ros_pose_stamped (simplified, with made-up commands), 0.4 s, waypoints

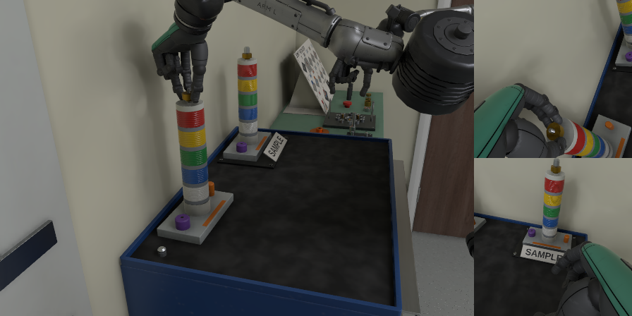R 425 -253 171, 7 49 -87, 99 -14 0, 39, tips 15 9 125, 15 84 126, 6 44 74, -10 40 66, -21 39 59. L 685 147 260, 0 1 -100, -77 64 0, 17, tips 16 -32 124, 23 -63 125, 6 -65 125, -10 -43 56, -22 -42 51. Base. Camera 399 823 461, 26 -87 -41, -96 -28 -3
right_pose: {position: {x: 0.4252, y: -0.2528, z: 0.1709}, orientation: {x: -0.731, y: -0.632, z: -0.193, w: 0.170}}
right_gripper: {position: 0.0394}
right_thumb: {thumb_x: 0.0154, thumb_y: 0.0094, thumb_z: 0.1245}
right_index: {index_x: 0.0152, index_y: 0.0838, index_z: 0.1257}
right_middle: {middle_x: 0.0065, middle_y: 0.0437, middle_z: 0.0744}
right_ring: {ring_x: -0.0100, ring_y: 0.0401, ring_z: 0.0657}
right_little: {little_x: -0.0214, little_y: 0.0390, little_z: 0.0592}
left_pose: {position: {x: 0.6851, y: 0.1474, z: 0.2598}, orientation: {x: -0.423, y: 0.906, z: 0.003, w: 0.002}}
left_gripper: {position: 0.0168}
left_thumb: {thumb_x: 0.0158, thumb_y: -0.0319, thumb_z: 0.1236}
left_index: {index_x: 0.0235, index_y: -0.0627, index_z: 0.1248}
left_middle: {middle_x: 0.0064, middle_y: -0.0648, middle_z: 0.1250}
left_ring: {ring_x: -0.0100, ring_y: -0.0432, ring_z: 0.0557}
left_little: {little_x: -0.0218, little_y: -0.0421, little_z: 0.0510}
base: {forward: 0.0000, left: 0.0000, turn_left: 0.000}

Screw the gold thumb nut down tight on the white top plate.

right_pose: {position: {x: 0.4257, y: -0.2520, z: 0.1709}, orientation: {x: -0.731, y: -0.632, z: -0.193, w: 0.170}}
right_gripper: {position: 0.0395}
right_thumb: {thumb_x: 0.0155, thumb_y: 0.0095, thumb_z: 0.1245}
right_index: {index_x: 0.0153, index_y: 0.0840, index_z: 0.1257}
right_middle: {middle_x: 0.0065, middle_y: 0.0437, middle_z: 0.0737}
right_ring: {ring_x: -0.0101, ring_y: 0.0403, ring_z: 0.0657}
right_little: {little_x: -0.0211, little_y: 0.0390, little_z: 0.0592}
left_pose: {position: {x: 0.6861, y: 0.1489, z: 0.2595}, orientation: {x: -0.460, y: 0.888, z: 0.002, w: 0.002}}
left_gripper: {position: 0.0151}
left_thumb: {thumb_x: 0.0158, thumb_y: -0.0318, thumb_z: 0.1236}
left_index: {index_x: 0.0236, index_y: -0.0628, index_z: 0.1248}
left_middle: {middle_x: 0.0065, middle_y: -0.0649, middle_z: 0.1250}
left_ring: {ring_x: -0.0104, ring_y: -0.0428, ring_z: 0.0557}
left_little: {little_x: -0.0213, little_y: -0.0418, little_z: 0.0512}
base: {forward: 0.0001, left: 0.0001, turn_left: 0.000}
